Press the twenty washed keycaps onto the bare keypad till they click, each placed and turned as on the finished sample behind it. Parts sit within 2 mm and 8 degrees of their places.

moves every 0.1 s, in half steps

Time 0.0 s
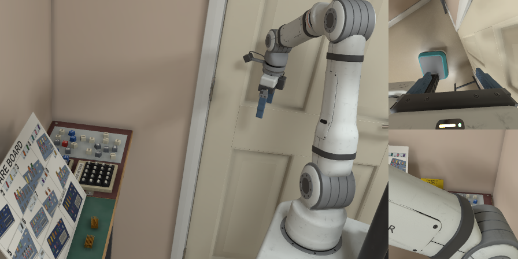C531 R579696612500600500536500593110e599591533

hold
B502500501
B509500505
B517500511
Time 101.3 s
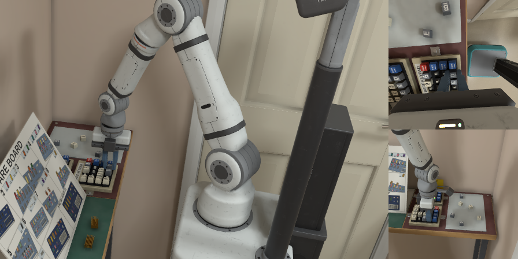C531 R462744576500600500600500500017e500604550

R500514500
R500514500
R500506500
R500498500
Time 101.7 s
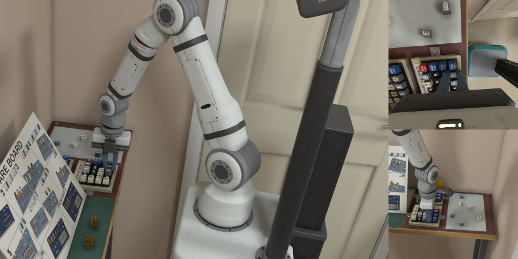C531 R462745576500600500600500500017e500604550

hold
R500496500
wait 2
R500496500500500500510
R500496500500500500504
hold
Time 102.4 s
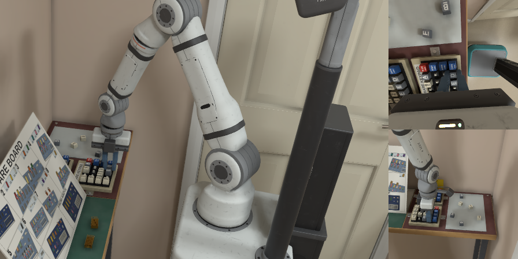C531 R462744576500600500600500500018e500604550

hold
R498490499
R500478500
R496470507500498500503
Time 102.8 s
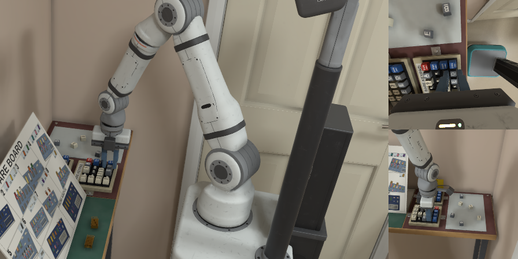C531 R462742576500600500600500500021e502603549

R488476520500494500500
R471486544500490500500
R455496572500484500500
R444500590500480500500
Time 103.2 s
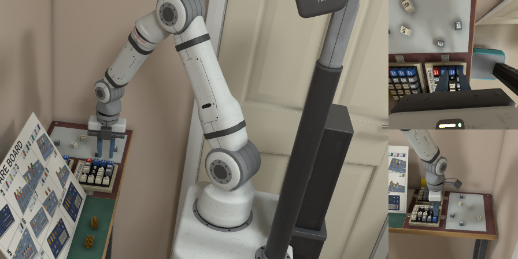C531 R456738585500600500600500508024e501604552

R441500593500480500500
R441500593500480500500
R441500593500478500500
R442510590500480500500
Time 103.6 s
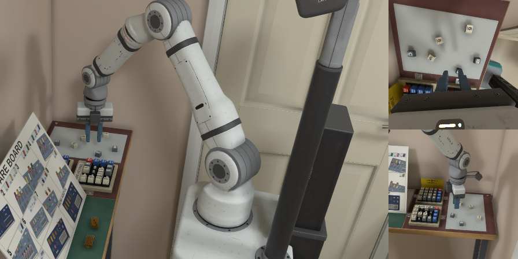C531 R443738606500600499597500524024e494614563

R448524581502482501500
R459532563501486502500
R474528542501490502500
R485516523
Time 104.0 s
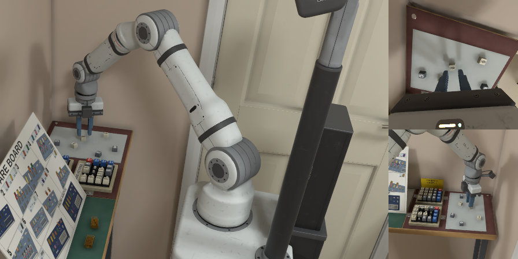C531 R434744620500600499594500534024e488626572

R496506507502498501500
R499500502
hold
hold
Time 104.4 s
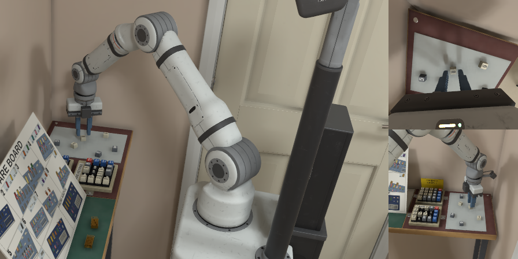C531 R433745621500600500594500535024e487627573

R501512498
R501522498500502500500
R500522500
R500514500
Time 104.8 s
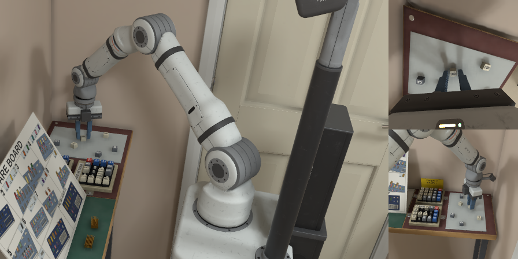C531 R433749621500600500594500534024e486629574

R500508500
hold
hold
R502500501500500500476
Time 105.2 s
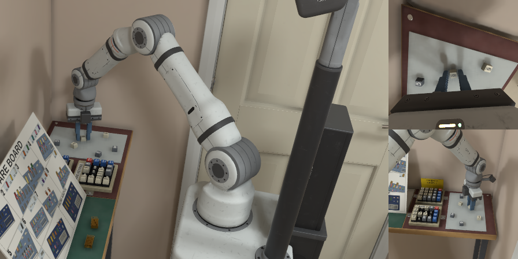C531 R433750621500600500594500534024e486630574

hold
R500500500
hold
hold
hold
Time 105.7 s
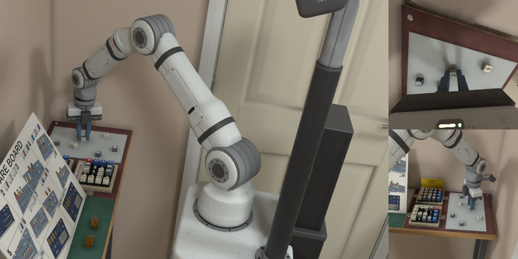C531 R433750621500600500594500534017e486629574

R500482500
R501462498500498500500
R503452488500484500500
R505454476500466500500
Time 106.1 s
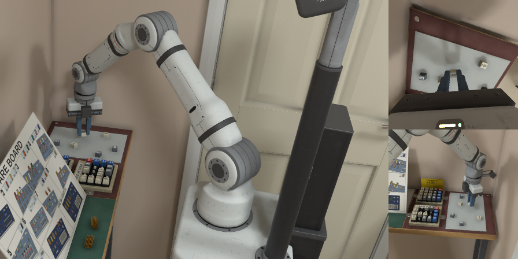C531 R434743620500600500592500539017e488625572

R508468457500440500500
R513482437500414500500
R516492430500404500500
R515498432501402498500
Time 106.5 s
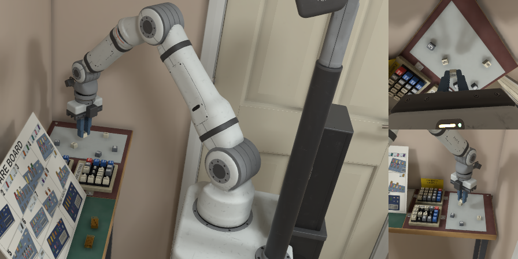C531 R436738608499600500556500583017e491617564

R515502432499402498500
R515500432498402499500
R516500430500402500500
R516498430500402500500
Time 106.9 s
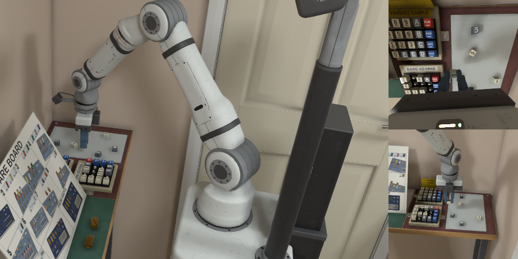C531 R439739593500600500485500599017e492612557

R515500432500402500500
R515500432500400500500
R515500432500400500500
R515500432500404500500
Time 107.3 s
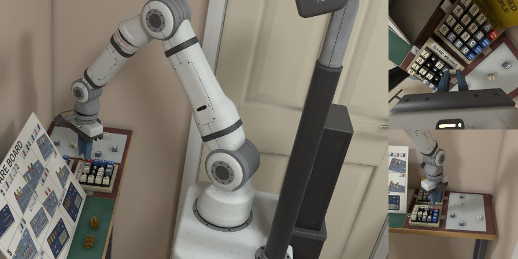C531 R443738577500600500421500561017e494607549

R513500437498410499500
R511500445498422499500
R509506461500444500500
R506510477500466500500
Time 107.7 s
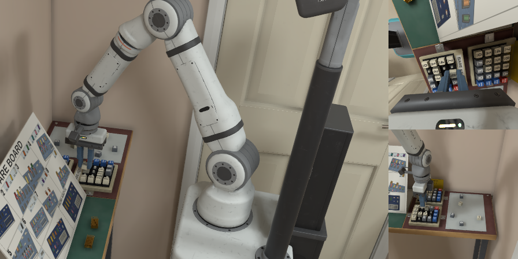C531 R445739566500600500400500509017e495605543

R503508490500484500500
hold
R500500500
hold
R500502500
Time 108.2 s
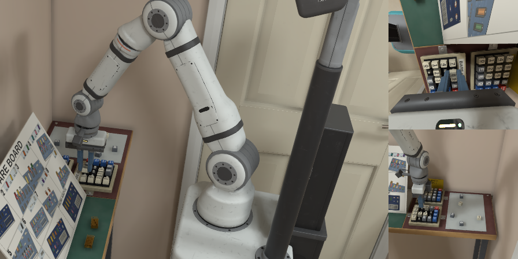C531 R445740564500600500400500502017e495605543

R500508500
R500516500500502500500
R500518500
R500516500500502500500
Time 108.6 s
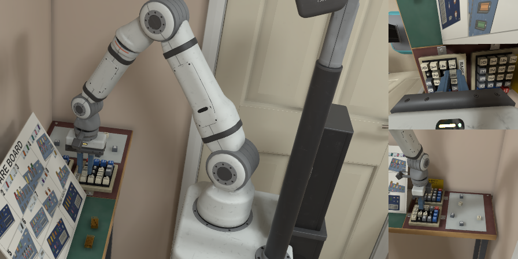C531 R445743564500600500400500502017e493606543

R500514500
R501514498
R501514498
R501514498
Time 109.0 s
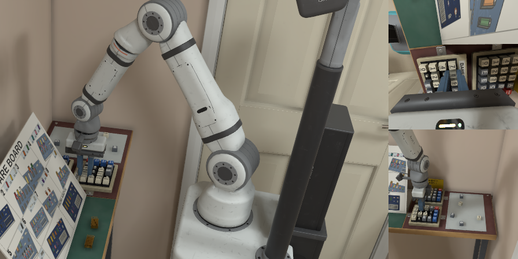C531 R445745565500600501400500503017e491607544

R501508498
R501500498
R501498498
hold
hold
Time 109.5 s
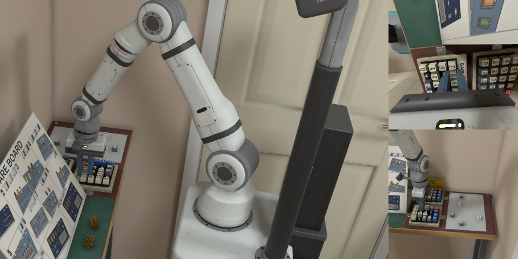C531 R445745565500600500400500503017e492607544

R501498498498500499510
R501498498498500499504
R501498498500500500500
hold
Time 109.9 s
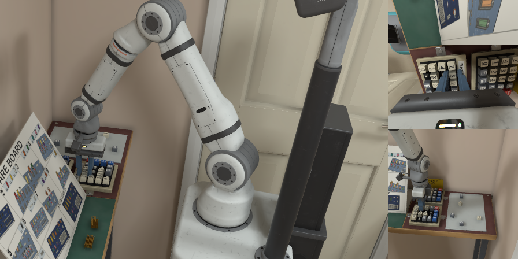C531 R445745564500600500400500503020e492607544

R504488501
R502474501
R496466507500508500503
R486474521500520500500
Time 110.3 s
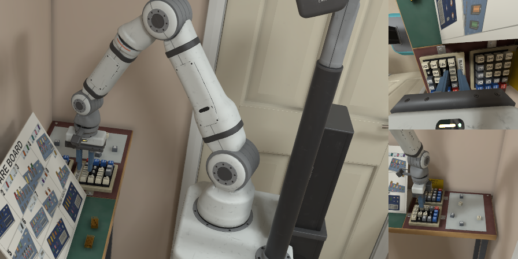C531 R445739565500600500400500507021e494605543

R469488545500540500500
R449496571500566500500
R438498588498582499500
R434500594498588499500
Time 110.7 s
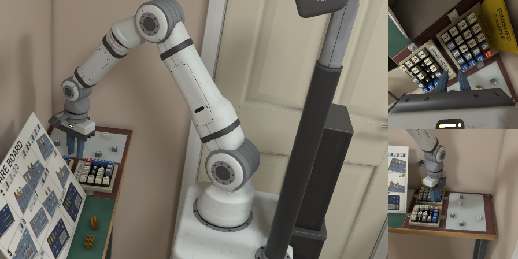C531 R433738582500600499417500555024e490610550

R434500594500588500500
R435500592502588501500
R438508588502582501500
R444526582500576500500
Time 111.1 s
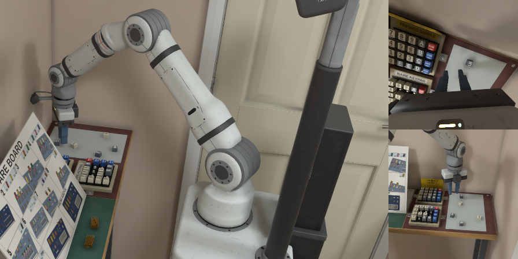C531 R419740601500600500466500594024e483622560

R455534564500560500500
R472528542502540501500
R484514520502522501500
R494504507
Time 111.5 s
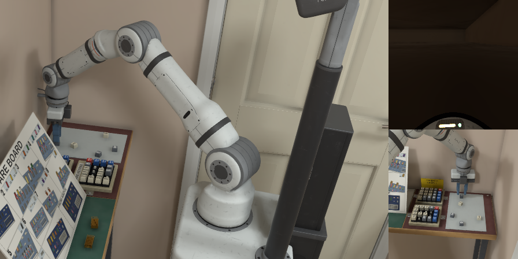C531 R414745609501600500493500600024e477633567

hold
hold
hold
hold
R500512500
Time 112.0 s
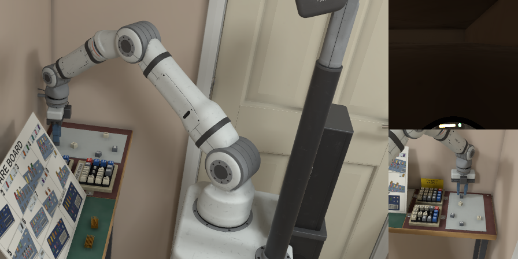C531 R414745609500600500493500600024e477633567

R500522500500502500500
R500522500
R500516500
hold
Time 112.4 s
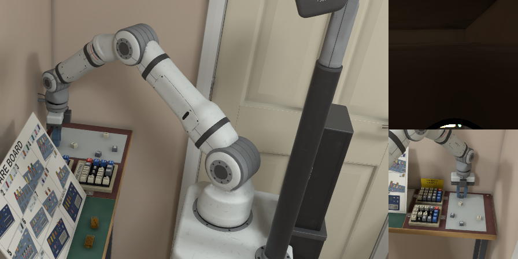C531 R414750609500600500494500600024e476635567

R500504500
R500500500500500500476
hold
hold
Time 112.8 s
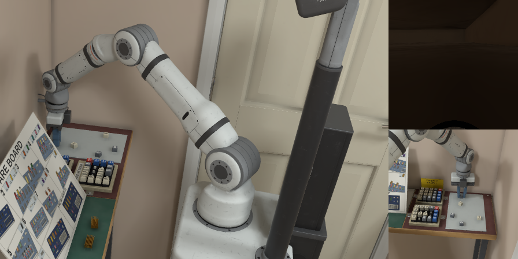C531 R414750609500600500494500600018e476636568

hold
hold
R500502500
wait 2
R500482500
R502464499499502502500
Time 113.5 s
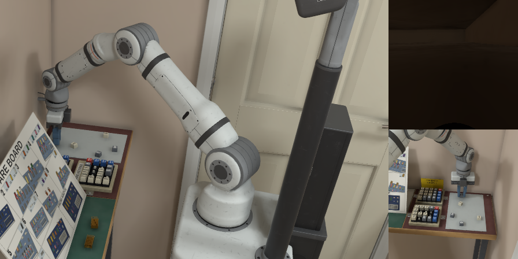C531 R413747609500600500494500600017e476635567

R508452494499516502500
R516454488500534500500
R529468477501562498500
R542482468500586500500
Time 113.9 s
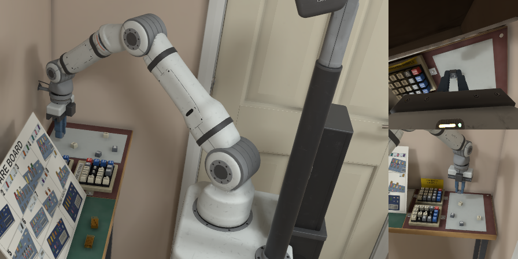C531 R418739606500600500529500596017e481627564

R548492464500598500500
R548498464498602499500
R546500463498600499500
R546500463498600499500
